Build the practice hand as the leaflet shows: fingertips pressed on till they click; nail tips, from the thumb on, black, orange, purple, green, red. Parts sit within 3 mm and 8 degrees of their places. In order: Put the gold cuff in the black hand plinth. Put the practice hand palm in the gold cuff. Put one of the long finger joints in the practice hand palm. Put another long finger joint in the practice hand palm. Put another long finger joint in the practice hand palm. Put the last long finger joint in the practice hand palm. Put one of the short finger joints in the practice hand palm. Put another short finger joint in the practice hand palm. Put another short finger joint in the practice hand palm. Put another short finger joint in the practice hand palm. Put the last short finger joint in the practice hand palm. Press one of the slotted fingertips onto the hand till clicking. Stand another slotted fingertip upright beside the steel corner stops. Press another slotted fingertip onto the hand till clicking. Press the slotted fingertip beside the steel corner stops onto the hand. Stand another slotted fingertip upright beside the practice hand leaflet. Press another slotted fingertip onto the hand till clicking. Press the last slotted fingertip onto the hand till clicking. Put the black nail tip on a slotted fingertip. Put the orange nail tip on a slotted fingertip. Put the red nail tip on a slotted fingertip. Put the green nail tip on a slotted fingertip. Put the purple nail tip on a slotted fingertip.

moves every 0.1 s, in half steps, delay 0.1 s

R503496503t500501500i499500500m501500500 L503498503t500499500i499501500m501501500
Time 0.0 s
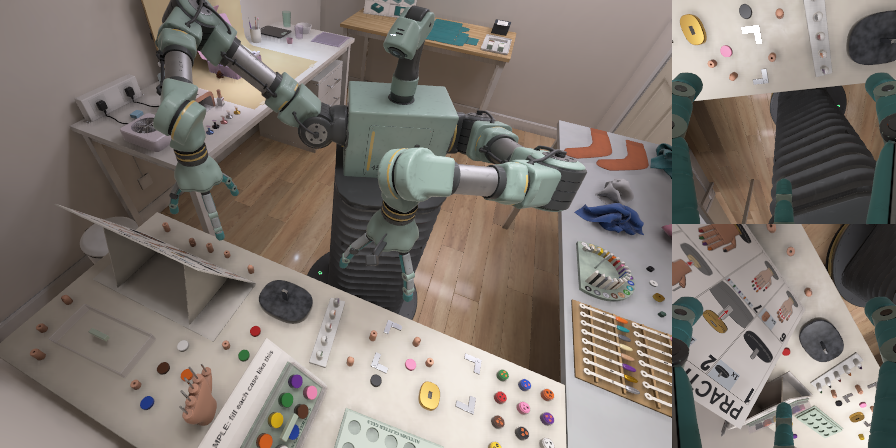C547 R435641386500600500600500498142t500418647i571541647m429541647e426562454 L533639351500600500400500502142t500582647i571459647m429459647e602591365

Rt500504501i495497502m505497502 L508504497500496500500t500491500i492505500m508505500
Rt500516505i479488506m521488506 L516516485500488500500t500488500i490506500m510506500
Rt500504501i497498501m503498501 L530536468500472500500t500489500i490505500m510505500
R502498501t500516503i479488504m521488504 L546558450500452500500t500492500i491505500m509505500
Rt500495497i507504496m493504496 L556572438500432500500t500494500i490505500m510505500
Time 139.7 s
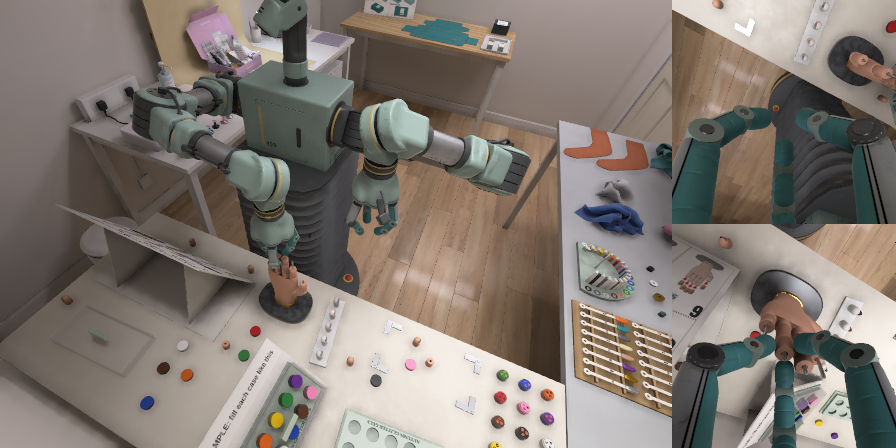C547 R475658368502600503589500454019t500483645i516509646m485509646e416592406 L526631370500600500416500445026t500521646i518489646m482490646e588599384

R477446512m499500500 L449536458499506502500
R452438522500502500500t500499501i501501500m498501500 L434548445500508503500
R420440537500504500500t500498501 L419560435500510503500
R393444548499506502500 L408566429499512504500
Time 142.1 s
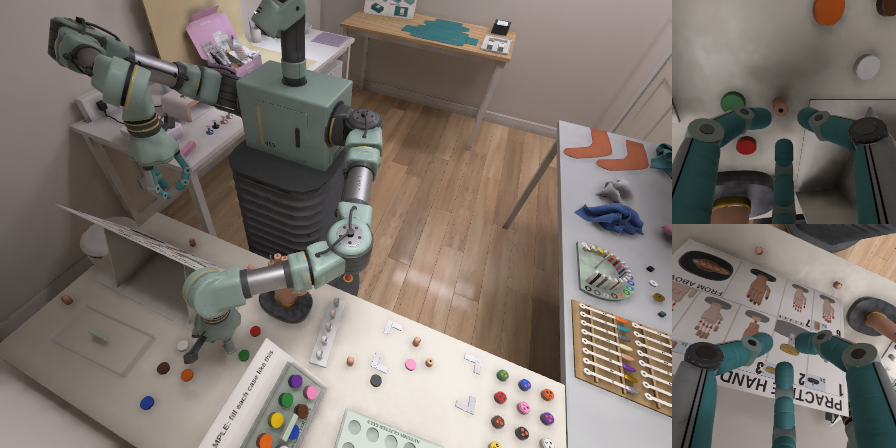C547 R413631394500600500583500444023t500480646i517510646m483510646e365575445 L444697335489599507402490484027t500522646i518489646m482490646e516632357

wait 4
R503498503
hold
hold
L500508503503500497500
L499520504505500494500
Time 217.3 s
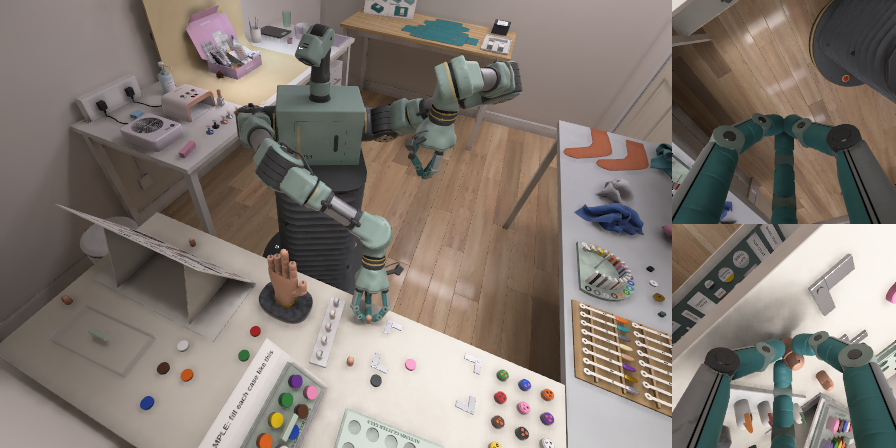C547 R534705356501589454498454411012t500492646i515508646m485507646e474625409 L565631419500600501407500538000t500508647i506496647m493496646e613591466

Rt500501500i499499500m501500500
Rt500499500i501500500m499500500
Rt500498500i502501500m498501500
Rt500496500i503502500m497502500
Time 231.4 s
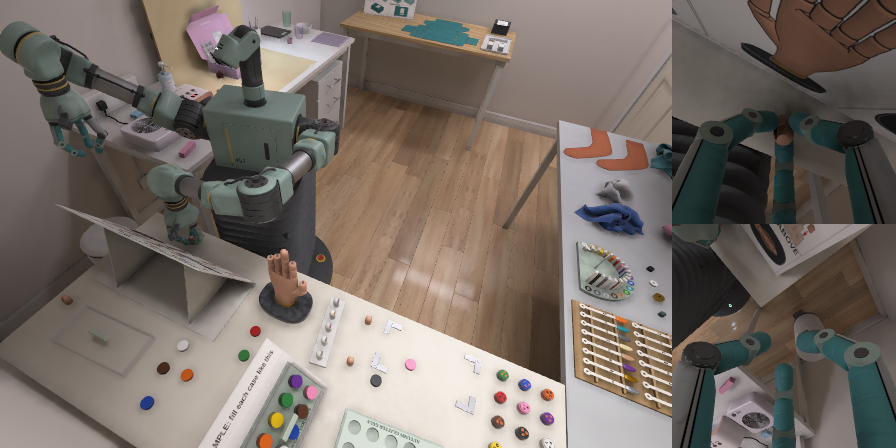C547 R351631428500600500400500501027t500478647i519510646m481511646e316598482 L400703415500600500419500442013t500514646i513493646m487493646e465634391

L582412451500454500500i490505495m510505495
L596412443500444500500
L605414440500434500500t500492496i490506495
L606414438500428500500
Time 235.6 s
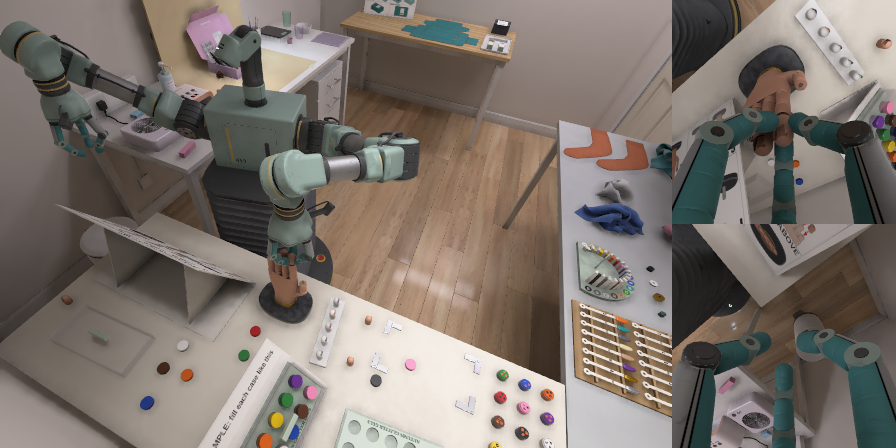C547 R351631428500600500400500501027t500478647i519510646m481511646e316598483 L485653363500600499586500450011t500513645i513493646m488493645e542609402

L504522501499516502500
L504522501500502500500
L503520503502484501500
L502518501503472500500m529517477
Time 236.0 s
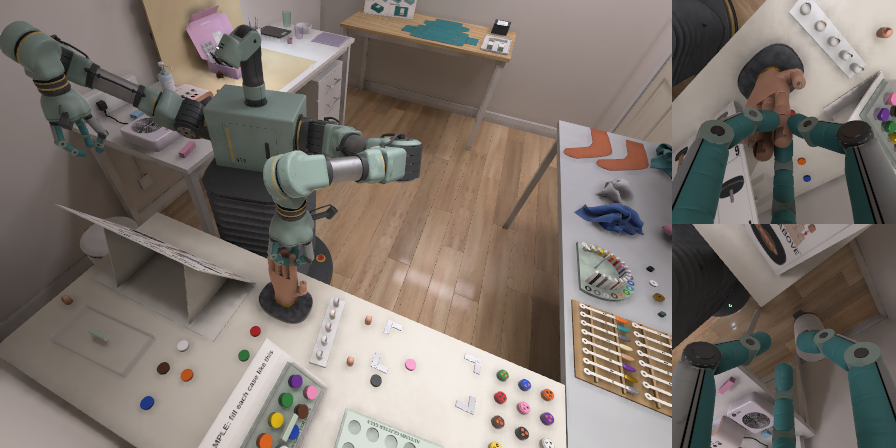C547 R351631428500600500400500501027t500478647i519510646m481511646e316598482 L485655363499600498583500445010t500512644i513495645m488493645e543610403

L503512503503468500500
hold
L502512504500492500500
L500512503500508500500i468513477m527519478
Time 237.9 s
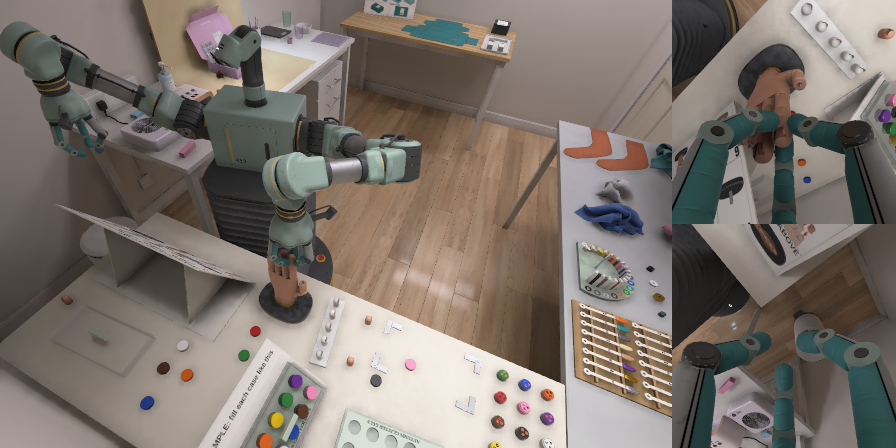C547 R351631428500600501400500501027t500478647i519510646m481511646e316598482 L485655363499600498584500445011t500512644i513494646m488493645e543611403

Lt500494497i491505496m508505496
L500498503500492500500t500501500i501500500m499500500
Lt500502500i501499500m498499500
Lt500502499i502498499m498499499
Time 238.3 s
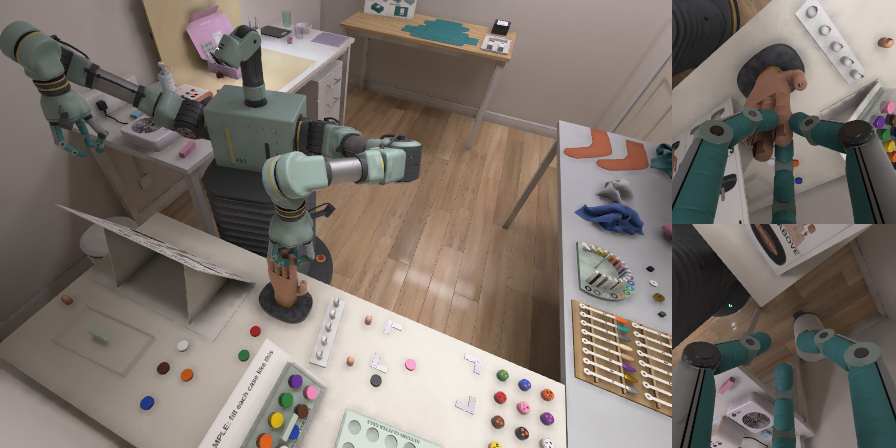C547 R351631428500600500400500501027t500478647i519510646m481511646e316598483 L485655363499600498587500451014t500514645i514493646m486492646e543611402

Lt500503499i503498499m497498499
Lt500506500i505496500m495497500
Lt500507502
Lm497498501
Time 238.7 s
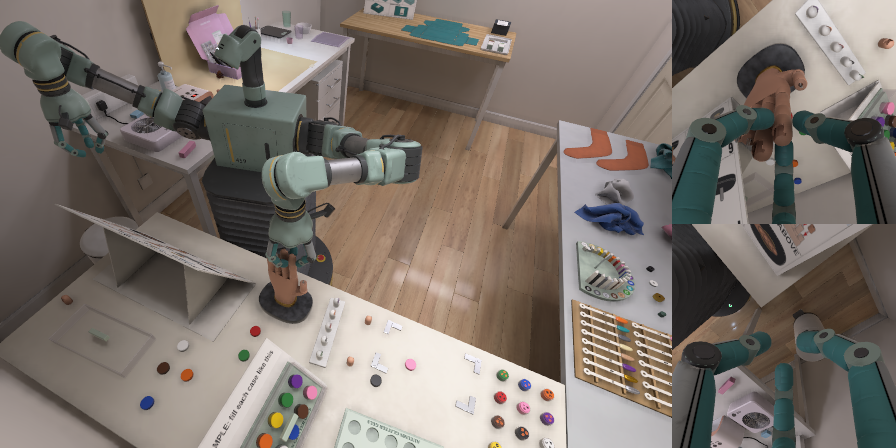C547 R351631428500600500400500501027t500478647i519510646m481511646e316598483 L485655363499600498587500452023t500519645i518491646m483490645e543611402

hold
hold
L503480503
L503462503i500499500m499500500
L509446502500496500500t500496499i495502499m504502499
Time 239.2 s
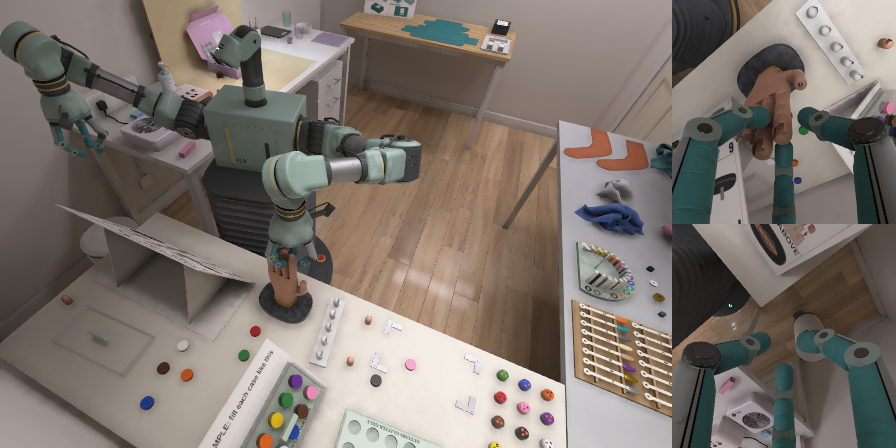C547 R351631428500600501400500501027t500478647i519510646m481511646e316598483 L485654363499600498587500451029t500522647i520489646m481489646e543610402

L518444500500488500500t500499500i499500500m500500501
L542470494500478500500t500495498i494503498m506503498
L566502488500466500500t500502501i501499501m499499501
L588542484500450500500
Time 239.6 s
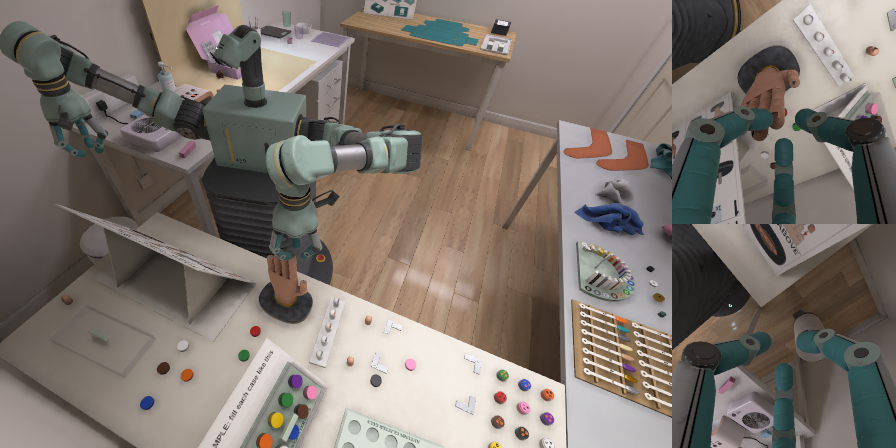C547 R351631428500600500400500501027t500478647i519510646m481511646e316598483 L488647363499600498591500458022t500519646i517490645m483490646e543606405

L599570483500436500500t500503501
L604588481501424498500
L602596483503418500500i501500500
L599598483503412500500
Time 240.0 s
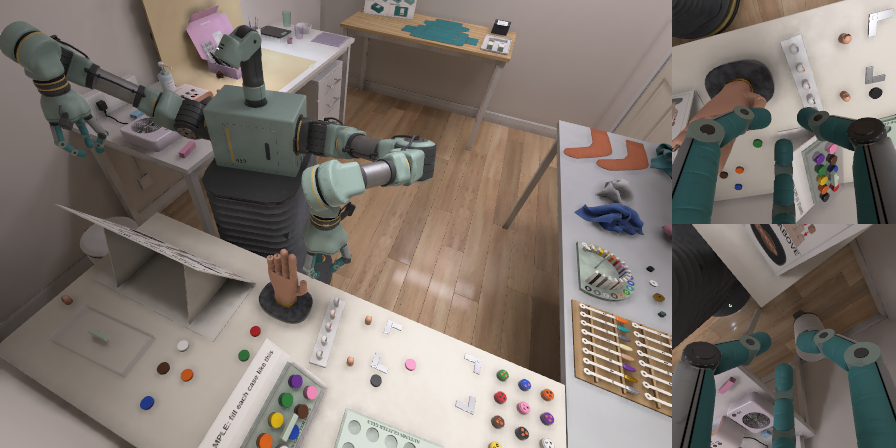C547 R351631428500600500400500501027t500478647i519510646m481511646e316598483 L504658360500600498600500493027t500522647i518489647m482489647e553613408

L599600483500410500500
L598602481500412500500
L597602483500416500500
L591602483502426501500
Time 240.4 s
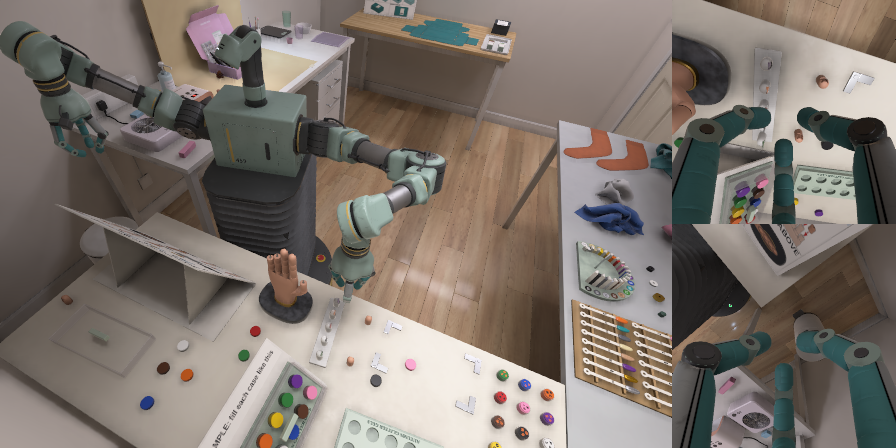C547 R351631428500600500400500501027t500478647i519510646m481511646e316598483 L520675356500600499591500542027t500522647i519489647m482489647e562626411

L580598487500438500500
L560584491500454500500
L538564496500470500500
L518536497500484500500
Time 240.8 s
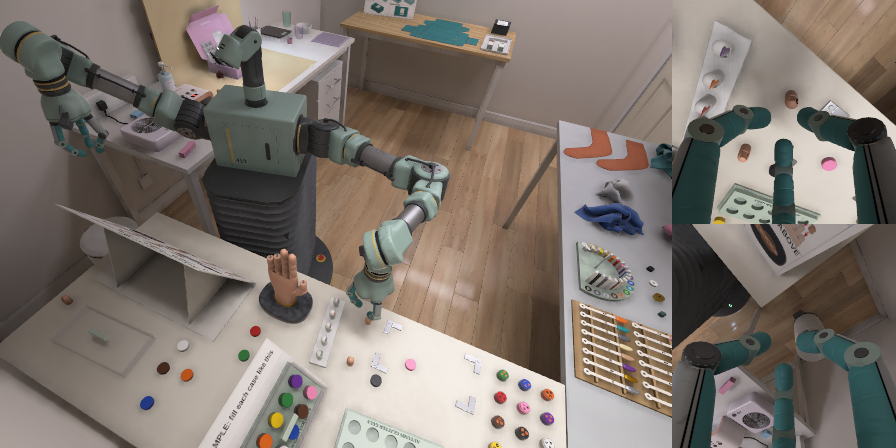C547 R352631428500600500400500501027t500478647i519510646m481511646e316598483 L533691354500600500572500570028t500522647i519489647m481489647e568636415

L507516501
hold
hold
hold
hold
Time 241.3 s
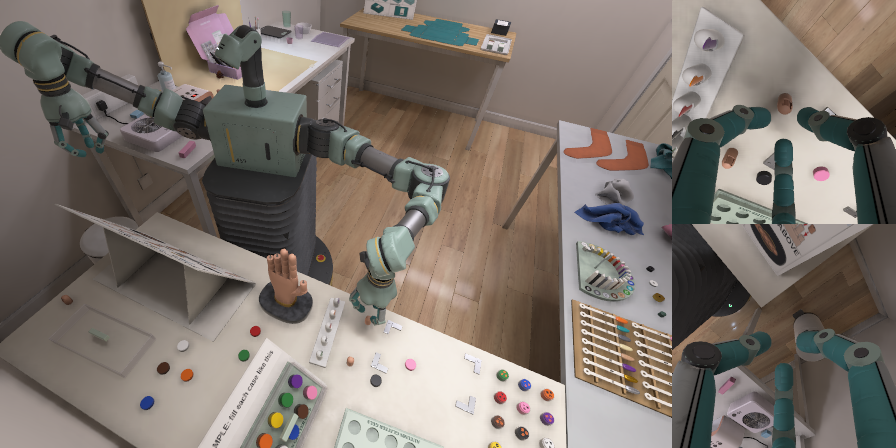C547 R352631428500600500400500501027t500478647i519510646m481511646e316598483 L534694354500600500568500573028t500522647i519489647m481489647e569638415

hold
hold
L497496503
hold
hold
L499498502
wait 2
L502510501
L503522503
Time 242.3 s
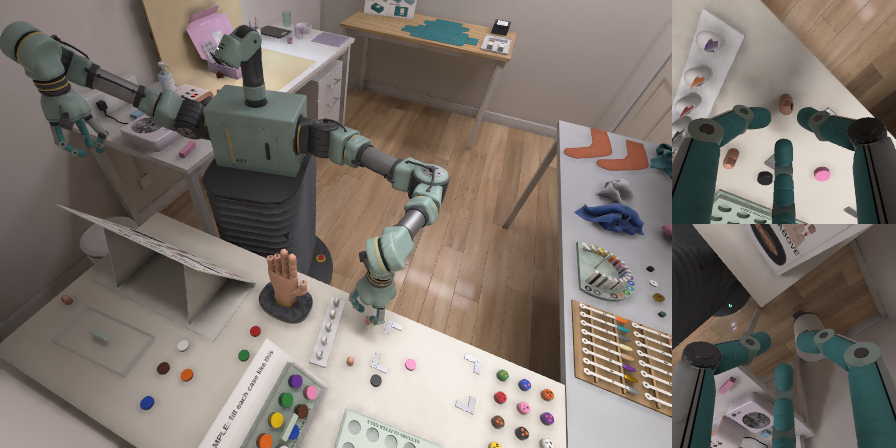C547 R352631428500600501400500501027t500478647i519510646m481511646e316598483 L534694354500600500568500573028t500522647i519489647m481489647e569638415

L503534503
L502540501
L500540503
L500540503
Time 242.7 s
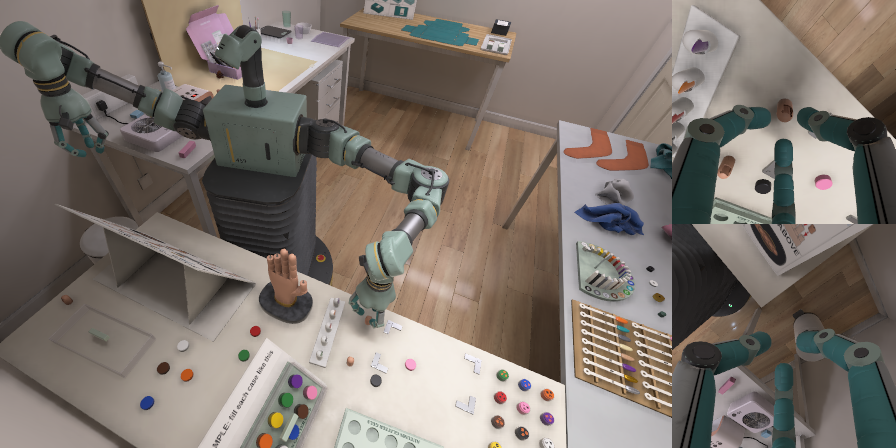C547 R352631428500600500400500501027t500478647i519510646m481511646e316598483 L534699354500600500568500573028t500522647i519489647m481489647e569641415

L500534503
L499528502
L499516502
hold
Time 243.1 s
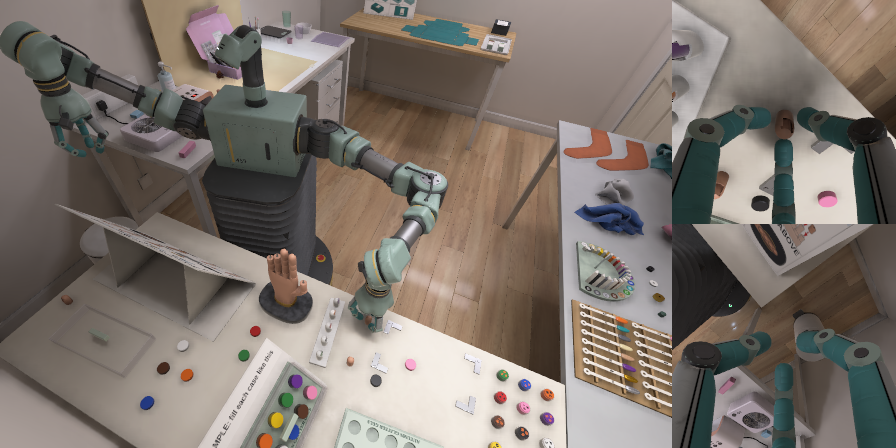C547 R352631428500600500400500501027t500478647i519510646m481511646e316598483 L534705354500600500568500573028t500522647i519489647m481489647e569644415

hold
Lt500496500i497502500m504502500
Lt500495500i496502500m504503500
Lt500495500i496502500m504503500
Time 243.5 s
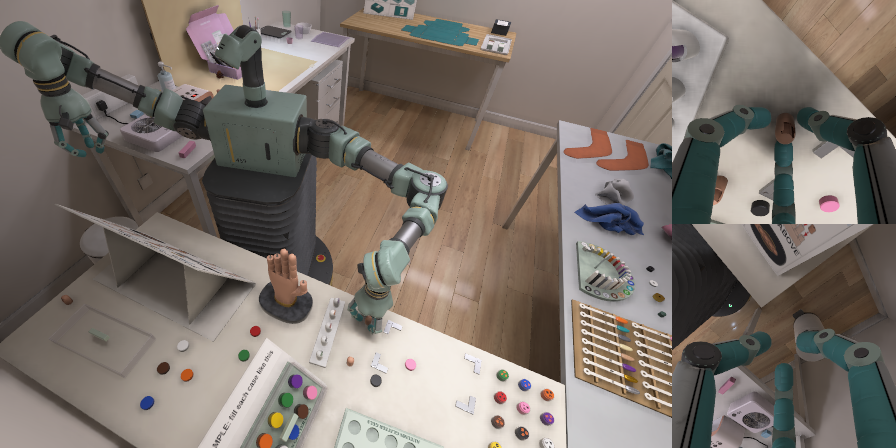C547 R352631428500600500400500501027t500478647i519510646m481511646e316598483 L534706354500600500568500573027t500521647i519489647m482489647e569644415

Lt500495500i496502500m505503500
Lt500495500i496503500m505503500
Lt500495500i496503500m505503500
Lt500499499i498501499m502502499
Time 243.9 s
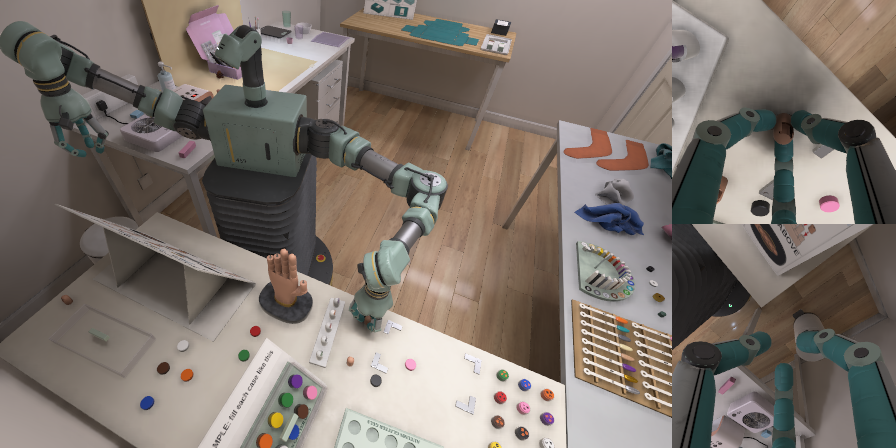C547 R352631428500600500400500501027t500478647i519510646m481511646e316598483 L534706354500600500568500573016t500515647i514492647m487492647e569644415

Lt500496497i494503496m506504496
Lt500492495i490505494m510506493
Lt500491496i489506494m512507493
L500494503m511506494
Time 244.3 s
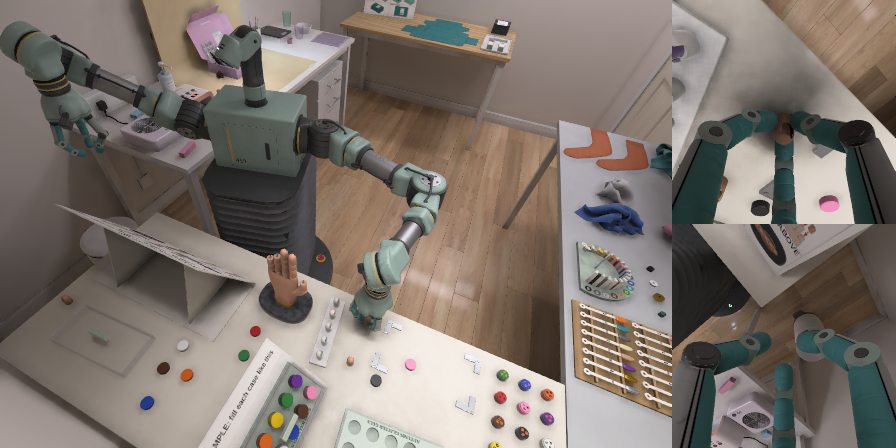C547 R352631428500600500400500501027t500478647i519510646m481511646e316598483 L534706354500600500568500573013t500515646i513492646m488493647e569644415

L500480503
L499460504
L490432512498502499500
L479408521498504499500
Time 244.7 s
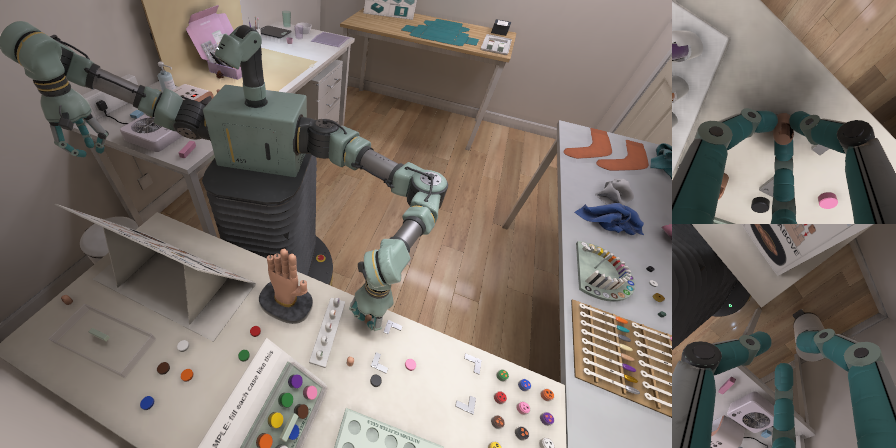C547 R352631428500600501400500501027t500478647i519510646m481511646e316598483 L534704354500600500568500573013t500514646i513492646m488493646e569643415

L463396537500506500500
L448392551500508500500
L434398562500508500500
L425402565500510500500
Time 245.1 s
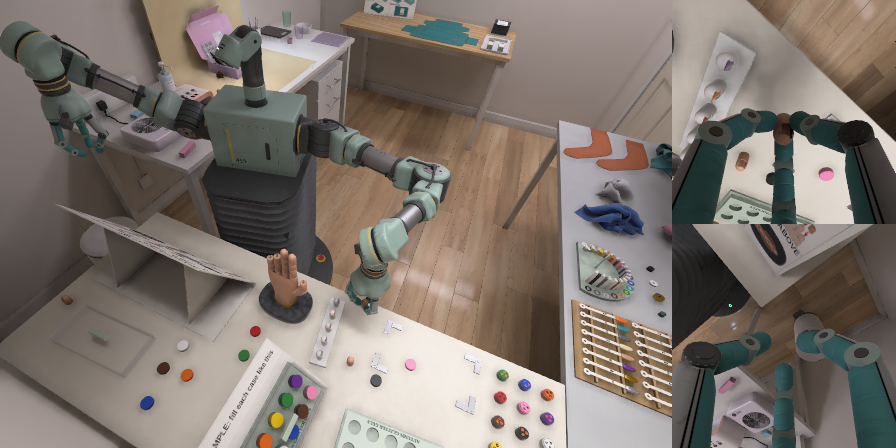C547 R352631428500600501400500501027t500478647i519510646m481511646e316598483 L529689359500600500570500571013t500514646i513492646m488493646e570637416

L420406563500510500500
L416406557502510501500
L411406548502510501500
L408404539503510500500
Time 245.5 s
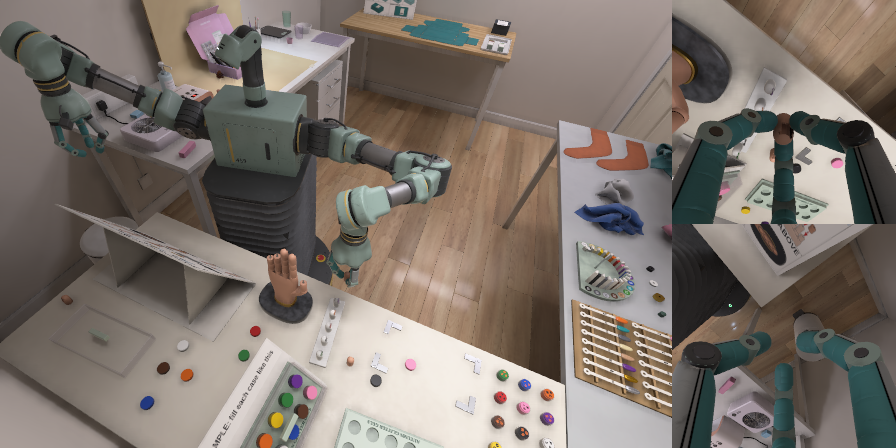C547 R352631428500600501400500501027t500478647i519510646m481511646e316598483 L516674368500600499574501567013t500514646i513492646m488493646e567630415

L404404526500512500500
L402404516500510500500
L400406503500510500500
L399408495500510500500
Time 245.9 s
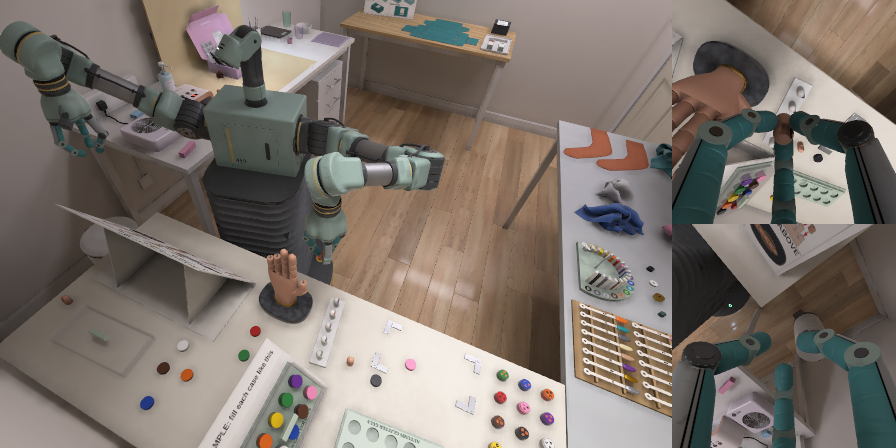C547 R351631428500600501400500501027t500478647i519510646m481511646e316598482 L501658373500600500578500562013t500514646i513492646m488493646e558620409

L400414485500510500500
L404426480500508500500
L416456481500506500500
L434488485
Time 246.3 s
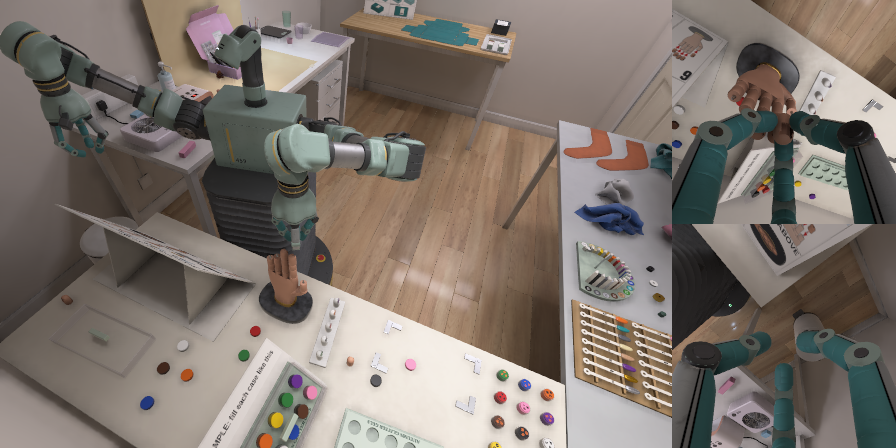C547 R351631428500600501400500501027t500478647i519510646m481511646e316598483 L484644371500600500581500558013t500514646i513492646m488493646e542609403

L458516490
L478530495499502502500
L491528498
hold
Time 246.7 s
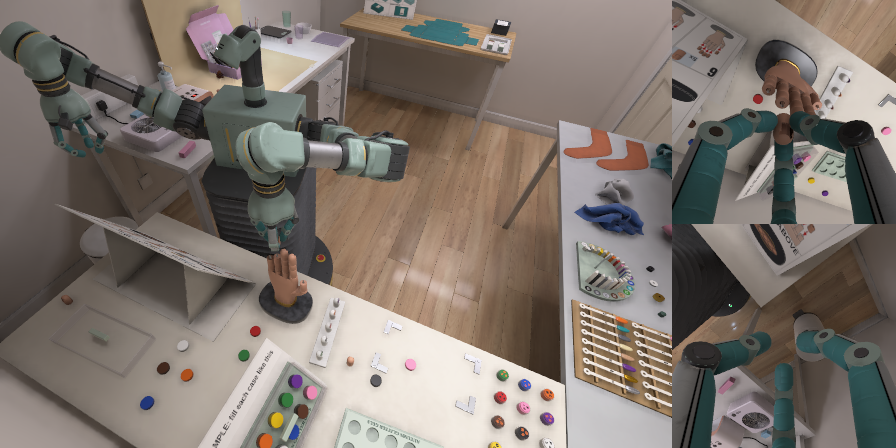C547 R351631428500600500400500501027t500478647i519510646m481511646e316598483 L475645368500600500582500557013t500514646i513492646m488493646e534608399

L502504501
hold
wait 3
L504498501
hold
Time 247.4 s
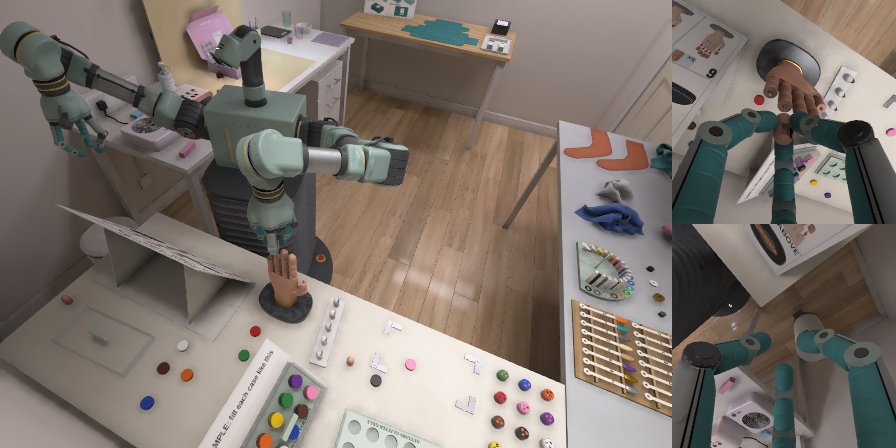C547 R351631428500600500400500501027t500478647i519510646m481511646e316598483 L475647368500600500583500556013t500514646i513492646m488493646e534610398

hold
L503498503i490507494
hold
hold
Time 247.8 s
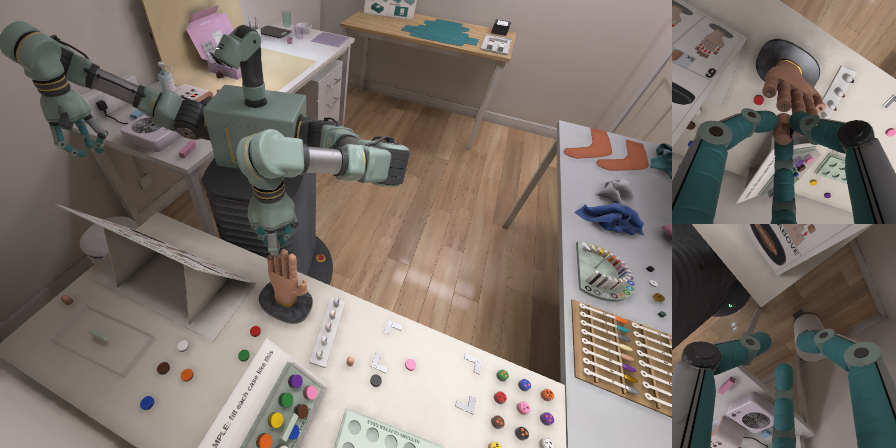C547 R351631428500600500400500501027t500478647i519510646m481511646e316598483 L475647368500600500583500556013t500514646i513493646m488493646e535610398

L503510503499502502500t500489495i488508493m513508493
L503520503t500488494i487508492m514509492
L503528503497502500500i486509492
L503528503
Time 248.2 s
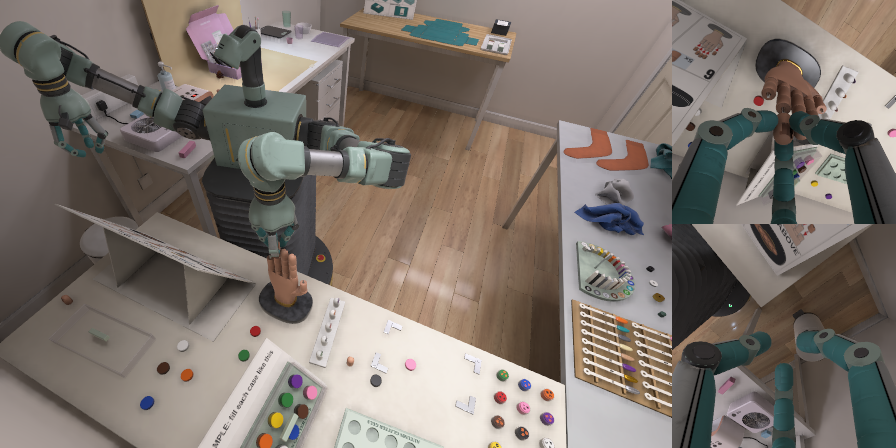C547 R351631428500600500400500501027t500478647i519510646m481511646e316598483 L475649368500600499583501556012t500514646i513493646m488493646e536611398

L502522504
L502516504
L500510503
L502508501
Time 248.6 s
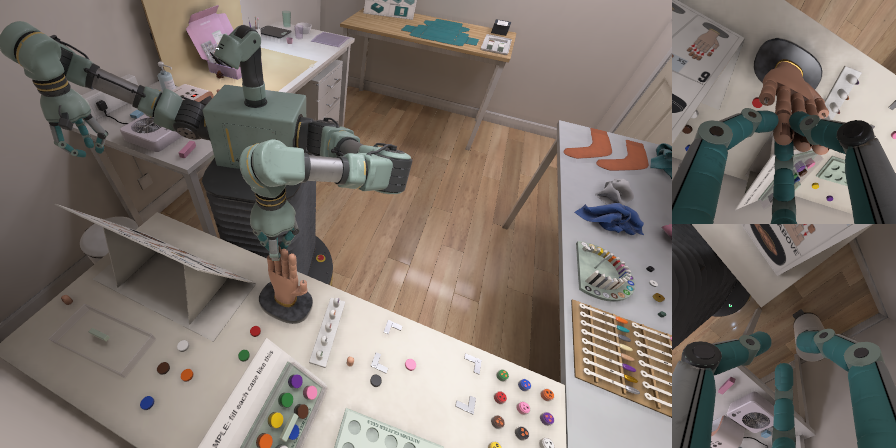C547 R351631428500600500400500501027t500478647i519510646m481511646e316598483 L475652368500600498583501556012t500514646i513493646m488493646e537614398

Lt500486493i484509491m516510490
L503506503t500485492i482511489m518511488
Lt500483491i480512488m520512487
hold
